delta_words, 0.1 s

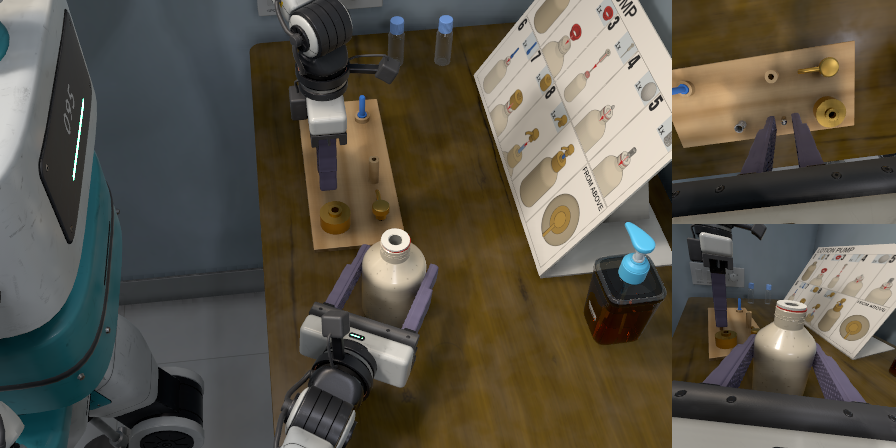R 61 855 648, 36 17 92, 93 1 -37, 79. L -29 888 844, 0 100 0, 11 0 -99, 24. Base. Camera 926, -1 76 64, 100 2 0

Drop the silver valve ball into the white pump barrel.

R right 0 tipaway 0 close 6 L right 0 close 16 B500500500
